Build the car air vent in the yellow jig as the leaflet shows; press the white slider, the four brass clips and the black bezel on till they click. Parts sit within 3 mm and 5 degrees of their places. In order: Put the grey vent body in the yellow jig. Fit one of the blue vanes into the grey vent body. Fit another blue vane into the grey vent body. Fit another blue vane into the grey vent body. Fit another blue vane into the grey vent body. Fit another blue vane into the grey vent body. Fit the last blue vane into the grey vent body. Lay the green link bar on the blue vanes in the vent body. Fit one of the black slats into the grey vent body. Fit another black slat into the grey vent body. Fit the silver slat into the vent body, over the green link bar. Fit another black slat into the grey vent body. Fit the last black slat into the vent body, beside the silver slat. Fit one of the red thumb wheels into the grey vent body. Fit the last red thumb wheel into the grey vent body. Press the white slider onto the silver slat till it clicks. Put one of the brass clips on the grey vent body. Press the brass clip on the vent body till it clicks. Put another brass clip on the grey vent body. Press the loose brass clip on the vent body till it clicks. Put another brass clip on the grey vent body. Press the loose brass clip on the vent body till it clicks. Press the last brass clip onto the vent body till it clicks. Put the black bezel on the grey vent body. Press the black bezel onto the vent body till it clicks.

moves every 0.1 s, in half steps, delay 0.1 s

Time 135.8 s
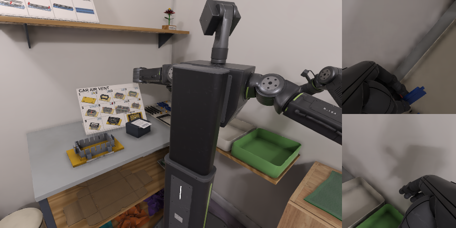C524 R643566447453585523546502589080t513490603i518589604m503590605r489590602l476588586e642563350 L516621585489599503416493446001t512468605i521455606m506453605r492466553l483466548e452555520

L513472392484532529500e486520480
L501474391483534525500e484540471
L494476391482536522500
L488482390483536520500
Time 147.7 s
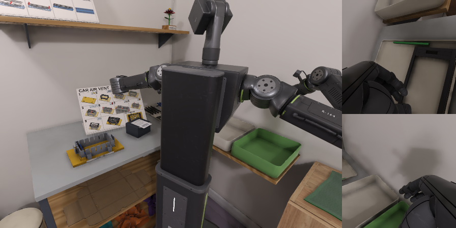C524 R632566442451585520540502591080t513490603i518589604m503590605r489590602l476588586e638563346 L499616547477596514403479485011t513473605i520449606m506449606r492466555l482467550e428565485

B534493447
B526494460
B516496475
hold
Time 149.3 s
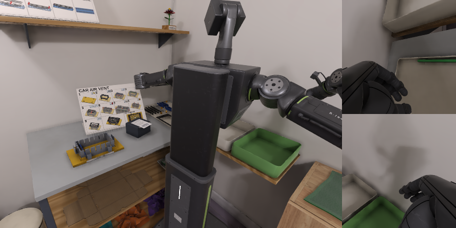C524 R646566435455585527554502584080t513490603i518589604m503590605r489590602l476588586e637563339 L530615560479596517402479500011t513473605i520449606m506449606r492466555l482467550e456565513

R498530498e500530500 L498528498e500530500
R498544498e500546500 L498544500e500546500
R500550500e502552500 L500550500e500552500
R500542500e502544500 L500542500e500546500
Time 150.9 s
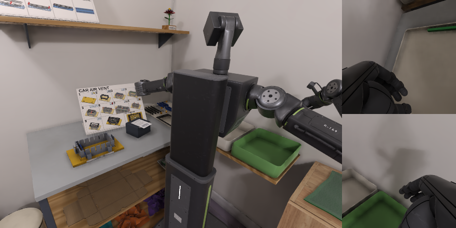C524 R646575435455585527554502584080t513490603i518589604m503590605r489590602l476588586e637573339 L520626577480597515403483481011t513473605i520449606m506449606r492466555l482467550e457576514

L428506620507460491500
L428506620510460485500
L428506620515462482500
L428506620518462478500
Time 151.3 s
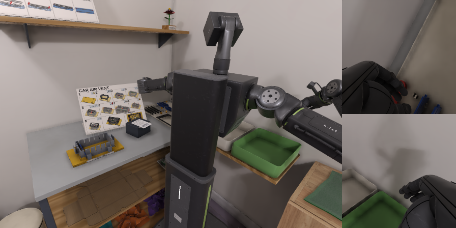C524 R646575435455585527554502584080t513490603i518589604m503590605r489590602l476588586e637573339 L509628597483598514409490459011t513473605i520449606m506449606r492466555l482467550e459573519

L429506618518464478500
L434510611517466480500
L442514598515472482500
L458522574510480489500
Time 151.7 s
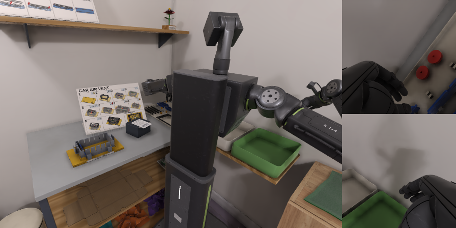C524 R646575435455585527554502584080t513490603i518589604m503590605r489590602l476588586e637573339 L496630619493598520421507439011t513473605i520449606m506449606r492466555l482467550e469579526

L472526552507490495500
L485520528
hold
L500504502
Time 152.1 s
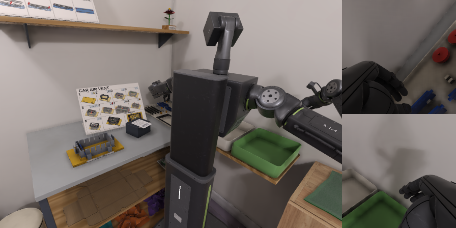C524 R646575435455585527554502584080t513490603i518589604m503590605r489590602l476588586e637573339 L493633626495597522424511436011t513473605i520449606m506449606r492466555l482467550e477581530

L500500500
hold
R500500498
hold
L500506498
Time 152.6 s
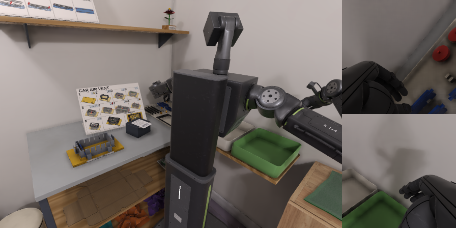C524 R646575435455585527554502584080t513490603i518589604m503590605r489590602l476588586e637573339 L493634626495597523424511436011t513473605i520449606m506449606r492466555l482467550e478582531

L500522498
L500534498
L498540498
L498532498
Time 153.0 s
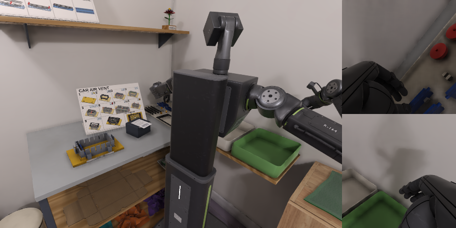C524 R646575435455585527554502584080t513490603i518589604m503590605r489590602l476588586e637573339 L493638626495597523424511436011t513473605i520449606m506449606r492466555l482467550e481584532

hold
hold
hold
L500498498
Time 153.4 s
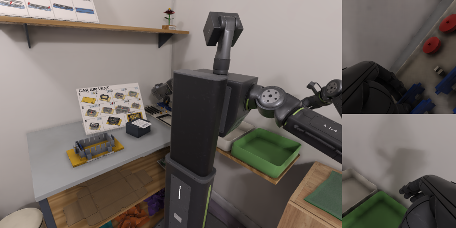C524 R646575435455585527554502584080t513490603i518589604m503590605r489590602l476588586e637573339 L492641626495597523424511436011t513473605i520449606m506449606r492466555l482467550e483584532

Lt500493500i500506500m500506500
hold
Lt500493500i500506500m500506500
Lt500495499i500505499m500504499
Lt500493497i500503498l500500499
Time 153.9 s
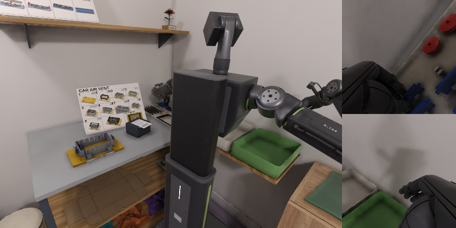C524 R646575435455585527554502584080t513490603i518589604m503590605r489590602l476588586e637573339 L492641626495597523424511436002t513468605i520454606m506453606r492466555l482467550e483584532

Lt501489495i499504498m499504497r500500497l500500498
Ll501500498
Lt501489496i499505498m499505497l501500498
Lt501490497r500500498l501499498
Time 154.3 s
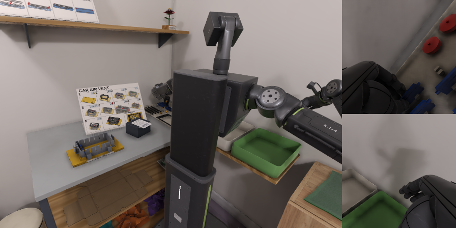C524 R646575435455585527554502584080t513490603i518589604m503590605r489590602l476588586e637573339 L492641626495597523424511436000t513466604i520454605m505454605r492466553l482467549e483584532

Lr500500498
L500494498t501491498i499504499r500500498l500500498
L500480498t501492498m500504499r500500498l500500498
L500462498t501493498i499503499m500503499
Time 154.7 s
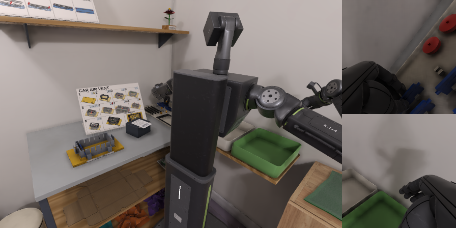C524 R646575435455585527554502584080t513490603i518589604m503590605r489590602l476588586e637573339 L493641626495597523424511436000t512467605i520454605m505454605r492466551l483467546e482584532

L498452498t501494498r499499499l500499499
L500452498t501495498i499503499r499499500l500499500
L498466498m500502499r500500501l500500501
L500482498i499502499r500500502l500500502
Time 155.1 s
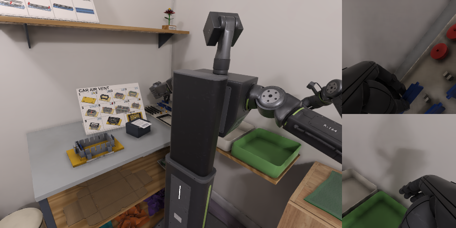C524 R646575435455585527554502584080t513490603i518589604m503590605r489590602l476588586e637573339 L492634626494597523424511436000t513467605i520454605m505454606r492465550l482466545e479582531

L500492498t501495499
hold
Lr500500501
Lt500496499i500502500l500501501
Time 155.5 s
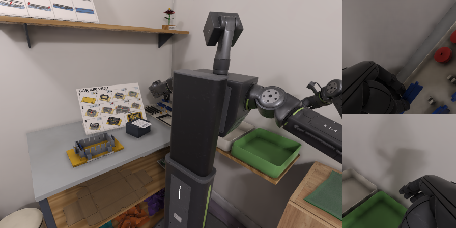C524 R646575435455585527554502584080t513490603i518589604m503590605r489590602l476588586e637573339 L493632627495597523424511436001t513467605i520454605m505454606r492465551l482466547e478581531

hold
L499496496r500500501
L504482486
L515466470
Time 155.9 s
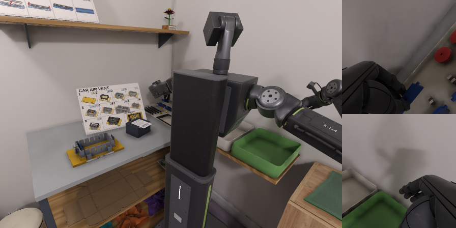C524 R646575435455585527554502584080t513490603i518589604m503590605r489590602l476588586e637573339 L493632626495597523424511436001t513467605i520454606m505454606r492466552l482467548e478581531

L531458444496510501500e429464462
L547460420494520501500
L562468402490530500500
L569474394488534500500
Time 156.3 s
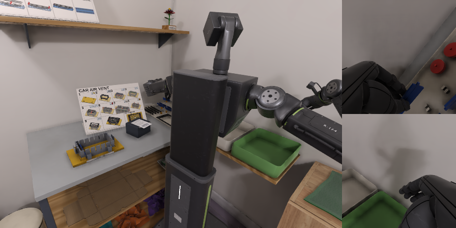C524 R646575435455585527554502584080t513490603i518589604m503590605r489590602l476588586e637573339 L496626619495597522421509439001t513467605i520454606m505454606r492465553l482467548e467577525

L570476392488536502500
L568476389488538502500
L564474389488538502500
L562474388488538502500
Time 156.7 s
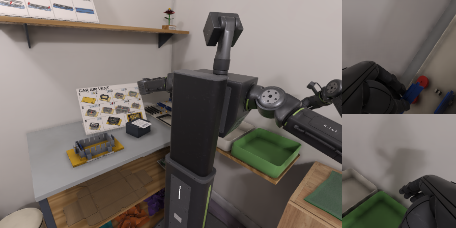C524 R646575435455585527554502584080t513490603i518589604m503590605r489590602l476588586e637573339 L510622599497599516409504458001t513467605i520454606m505454606r492465553l482467548e459575517

L562476388494538501500
L560476388500540498500e482524461
L559476386507540495500e481528454
L557476385511540494500
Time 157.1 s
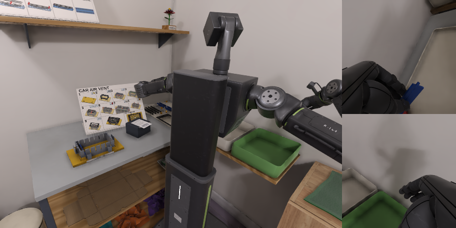C524 R646575435455585527554502584080t513490603i518589604m503590605r489590602l476588586e637573339 L519619583499599514403503476001t513467605i520454606m505454606r492465553l482467548e456578512

L554476389513538494500
L550478399513536494500
L539482417511530494500
L528488440509524495500
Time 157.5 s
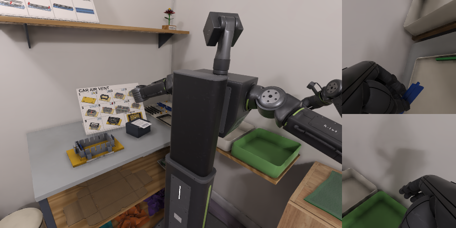C524 R646575435455585527554502584080t513490603i518589604m503590605r489590602l476588586e637573339 L529615565506598521400506498001t513467605i520454606m505454606r492465553l482467548e454583504

L516492464
hold
hold
hold
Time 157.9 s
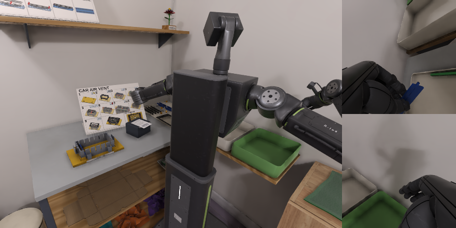C524 R646575435455585527554502584080t513490603i518589604m503590605r489590602l476588586e637573339 L533613557510597524401508509001t513467605i520454606m505454606r492465553l482467548e453585501

hold
B498500502
B493502510
B486504521
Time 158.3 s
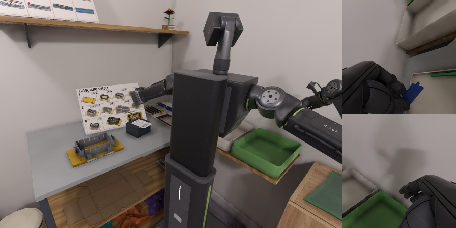C524 R646576435455585527553502585080t513490603i518589604m503590605r489590602l476588586e637573339 L532613557510597524401508509001t513467605i520454606m505454606r492465553l482467548e453585501

B479505532
B472506542
B465507551
B459508559
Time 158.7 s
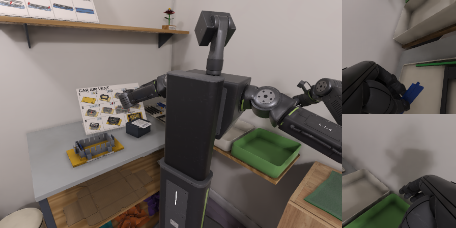C524 R635575440452585522544502590080t513490603i518589604m503590605r489590602l476588586e637573343 L508613549507597525400508498001t513467605i520454606m505454606r492465553l482467548e438585487

B455509566
B452510571
B449510575
B447510577
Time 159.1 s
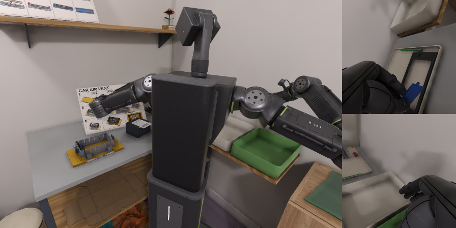C524 R613575446449585511525502597080t513490603i518589604m503590605r489590602l476588586e635573351 L467613527502597526403508478001t513467605i520454606m505454606r492465553l482467548e412585454

B446510578
B447510578
B449509575
B452509571
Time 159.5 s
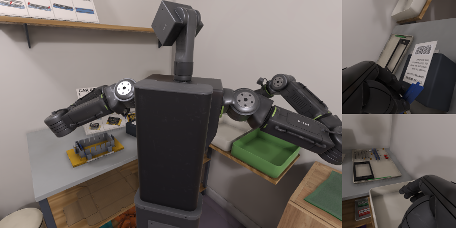C524 R586575447448585499501502600080t513490603i518589604m503590605r489590602l476588586e631573360 L425613491496597526411508455001t513467605i520454606m505454606r492465553l482467548e390585407

B455509565
B460508558
B466507550
B473506541
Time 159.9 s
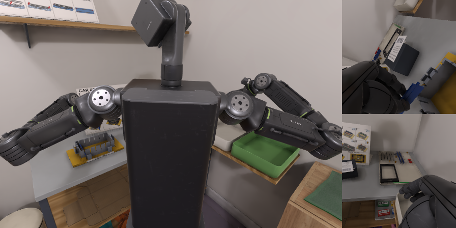C524 R566575443449585489482502598080t513490603i518589604m503590605r489590602l476588586e625573366 L399613455491597525421509439001t513467605i520454606m505454606r492465553l482467548e380585364

B479505531
B486503520
B494501509
hold
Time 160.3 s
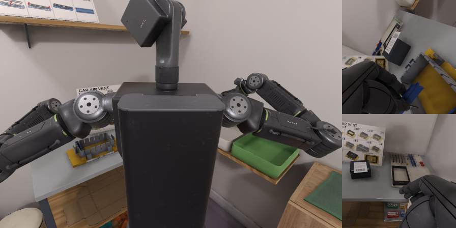C524 R557575440450585485474502597080t513490603i518589604m503590605r489590602l476588586e622573369 L390613438489597524427509433001t513467605i520454606m505454606r492465553l482467548e378585342

hold
hold
hold
hold
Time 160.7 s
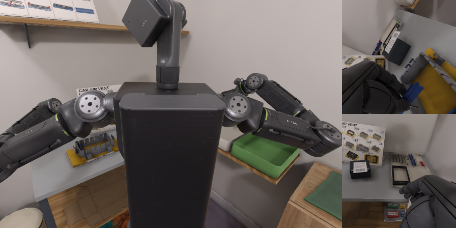C524 R558575441450585485474502597080t513490603i518589604m503590605r489590602l476588586e623573369 L391613439489597524426508433001t513467605i520454606m505454606r492465553l482467548e378585342

L503514493500504507500
L505530489503508515500
L508544483503510519500
L509548477502510518500
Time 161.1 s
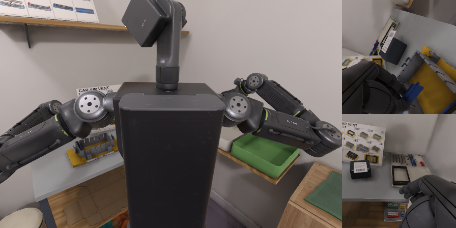C524 R558575441450585485474502597080t513490603i518589604m503590605r489590602l476588586e623573369 L391616438485596525424505435001t513467605i520454606m505454606r492465553l482467548e379585342

L508546476500506512500
L507536478
L505522485
hold
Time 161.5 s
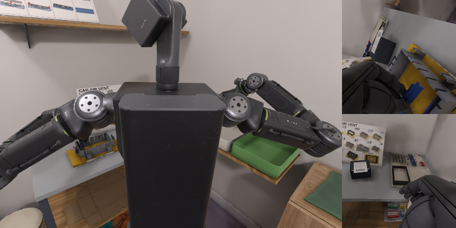C524 R558575440450585485474502597080t513490603i518589604m503590605r489590602l476588586e623573369 L392623434480594526422500437001t513467605i520454606m505454606r492465553l482467548e382587338

hold
hold
L501504502496500498500
L503506505491500494500
L506508506
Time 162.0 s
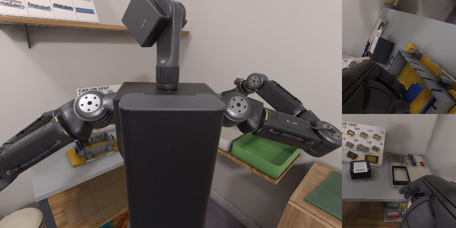C524 R558575440450585485474502597080t513490603i518589604m503590605r489590602l476588586e623573369 L392624434480595525422500437001t513467605i520454606m505454606r492465553l482467548e382588337

L506510506
L509518506
L513524508
L513524508
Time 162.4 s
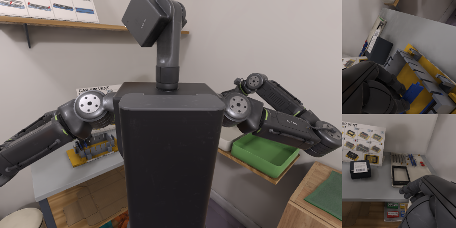C524 R558575441450585485474502597080t513490603i518589604m503590605r489590602l476588586e623573369 L393626435482596522422500437001t513467605i520454606m505454606r492465553l482467548e381587339

L512520507
L508516504
L505510504
L503512501
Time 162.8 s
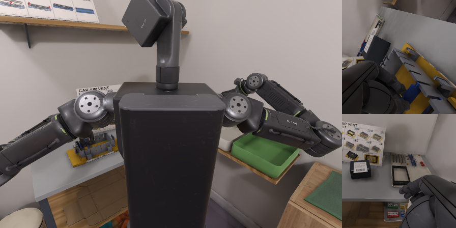C524 R558575441450585485474502597080t513490603i518589604m503590605r489590602l476588586e623573369 L395630436482596522422500437001t513467605i520454606m505454606r492465553l482467548e380588341

L502512499
L499510498
hold
hold
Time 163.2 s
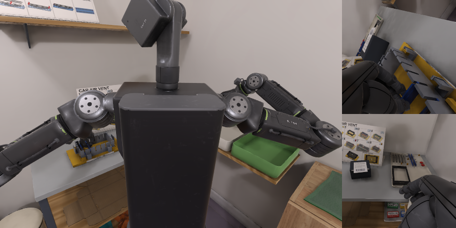C524 R558575440450585485474502597080t513490603i518589604m503590605r489590602l476588586e623573369 L396632437482596522422500437001t513467605i520454606m505454606r492465553l482467548e380588341

hold
L500508500
L500514500
L500520500
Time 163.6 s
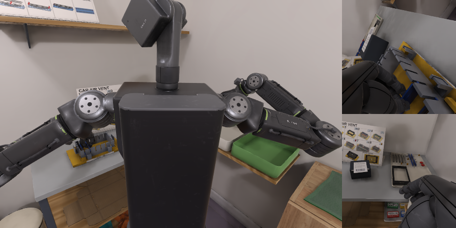C524 R558575440450585485474502597080t513490603i518589604m503590605r489590602l476588586e623573369 L395634437482596522422500437001t513467605i520454606m505454606r492465553l482467548e381588341

L499518498t501497499m500501500
L501512497t500499500i500501500
Lt500501500i500499500m500499500
Lt500501500i500499500m500499500
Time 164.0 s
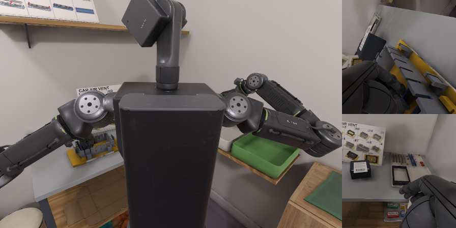C524 R558575440450585485474502597080t513490603i518589604m503590605r489590602l476588586e623573369 L395636437482596522422500437002t513468605i520454606m506454606r492465553l482467548e381589341

L500500500t500502500i500498500m500498500
Lt500503500i500497500m500497500
Lt500505500i500495500m500495500
Lm500497499r500500501l500500501
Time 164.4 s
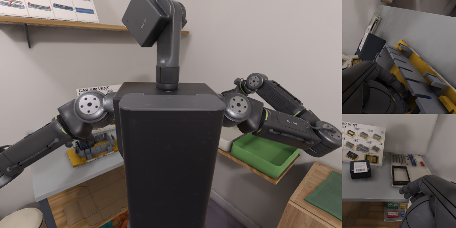C524 R558575440450585485474502597080t513490603i518589604m503590605r489590602l476588586e623573369 L395636437482596522422500437007t513470605i520451606m506451606r492465553l482467548e381589341

Lt500502499i500498499r500500502
Ll500500501
Ll501500501
Lr500501501l501500501
L501496497
L501486497l500500501
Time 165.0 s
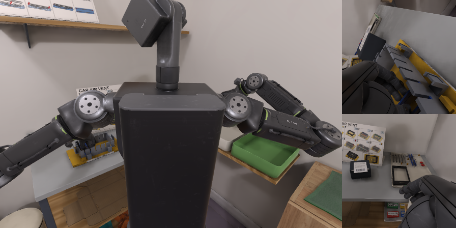C524 R558575440450585485474502597080t513490603i518589604m503590605r489590602l476588586e623573369 L395636437482596522422500437012t513473604i520449605m506449605r492466555l482467549e381589341

L501470497
L500456500
L500450500
L500454500
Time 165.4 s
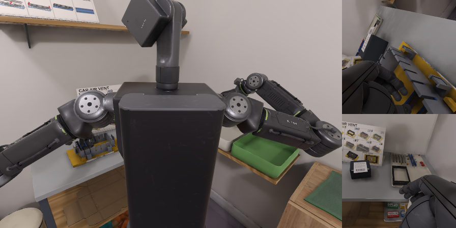C524 R558575440450585485474502597080t513490603i518589604m503590605r489590602l476588586e623573369 L395632437482596522422500437012t513473604i520449605m506449605r492466555l482467550e381588341

L502462499
L499476498
hold
hold
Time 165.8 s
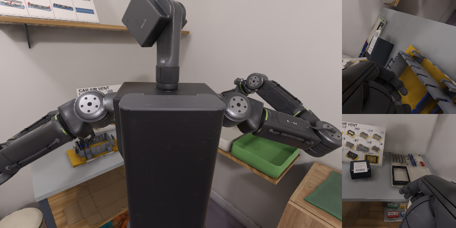C524 R558575440450585485474502597080t513490603i518589604m503590605r489590602l476588586e623573369 L395626437482596522422500437012t513473604i520449605m506449605r492466555l482467550e380587341

L502498499
hold
hold
L488482508
L475464516499498498500
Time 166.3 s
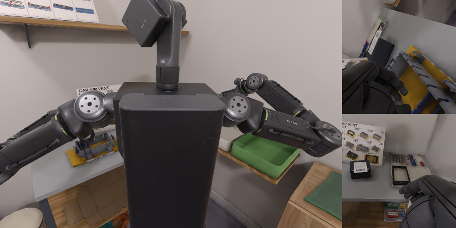C524 R558575440450585485474502597080t513490603i518589604m503590605r489590602l476588586e623573369 L395625437482596522422500437012t513473604i520449605m506449605r492466555l482467550e380587341

L463450524495492492500e475472528
L458446527492486488500
L462450525499486496500
L467456522509490506500
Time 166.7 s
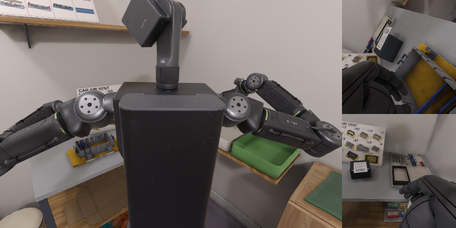C524 R558575441450585485474502597080t513490603i518589604m503590605r489590602l476588586e622573369 L389616441485597518426501433012t513473604i520449605m506449605r492466555l482467550e376582347

L480472513511494509500
hold
hold
hold
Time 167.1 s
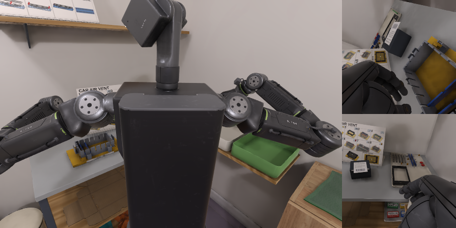C524 R558575440450585485474502597080t513490603i518589604m503590605r489590602l476588586e623573369 L386613443481596522427502431012t513473604i520449605m506449605r492466555l482467550e375582347

L499500498
hold
B502499498
B507498490
B515496478
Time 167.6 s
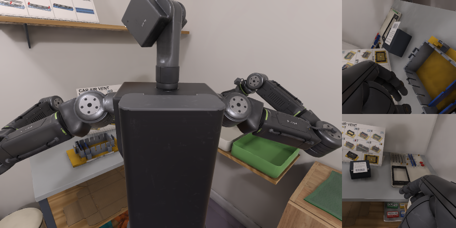C524 R558575440450585485474502597080t513490603i518589604m503590605r489590602l476588586e623573369 L386613444481596523427502432012t513473604i520449605m506449605r492466555l482467550e376582347

B523493467
B530490457
B536488447
B542486439
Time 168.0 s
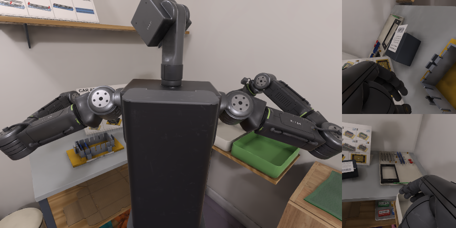C524 R570575444449585491485502599080t513490603i518589604m503590605r489590602l476588586e626573367 L400613467484596525420502440012t513473604i520449605m506449605r492466555l482467550e378582368

B546484433
B550483428
B552482424
B553481422
